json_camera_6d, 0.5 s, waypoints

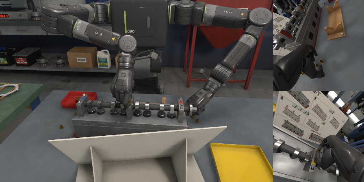R -32 54 745, 4 87 50, -20 49 -85, 2, tips 18 34 106, 18 58 108, 7 45 63, -10 42 56, -22 42 51. L 265 111 916, 2 86 50, 92 -21 32, 24, tips 17 -20 106, 17 -74 108, 6 -44 74, -10 -40 66, -21 -39 59. Base. Camera 582, -2 -86 -50
{"right": {"position": [-0.032, 0.054, 0.745], "rotation": [0.980, 0.068, -0.189, -0.198, 0.495, -0.846], "gripper": 0.002, "thumb": [0.018, 0.034, 0.106], "index": [0.018, 0.058, 0.108], "middle": [0.007, 0.045, 0.063], "ring": [-0.010, 0.042, 0.056], "little": [-0.022, 0.042, 0.051]}, "left": {"position": [0.265, 0.111, 0.916], "rotation": [-0.386, -0.456, 0.802, 0.922, -0.214, 0.323], "gripper": 0.024, "thumb": [0.017, -0.020, 0.106], "index": [0.017, -0.074, 0.108], "middle": [0.006, -0.044, 0.074], "ring": [-0.010, -0.040, 0.066], "little": [-0.021, -0.039, 0.059]}, "base": [0.000, 0.000, 0.000]}

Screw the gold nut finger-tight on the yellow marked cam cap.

{"right": {"position": [-0.030, 0.052, 0.749], "rotation": [0.204, 0.489, -0.848, -0.979, 0.121, -0.165], "gripper": 0.000, "thumb": [0.019, 0.041, 0.103], "index": [0.020, 0.050, 0.103], "middle": [0.007, 0.045, 0.063], "ring": [-0.010, 0.042, 0.057], "little": [-0.022, 0.042, 0.051]}, "left": {"position": [0.265, 0.111, 0.916], "rotation": [-0.386, -0.455, 0.802, 0.922, -0.215, 0.322], "gripper": 0.024, "thumb": [0.017, -0.020, 0.106], "index": [0.016, -0.073, 0.108], "middle": [0.006, -0.044, 0.075], "ring": [-0.010, -0.040, 0.066], "little": [-0.021, -0.039, 0.060]}, "base": [0.000, 0.000, 0.000]}
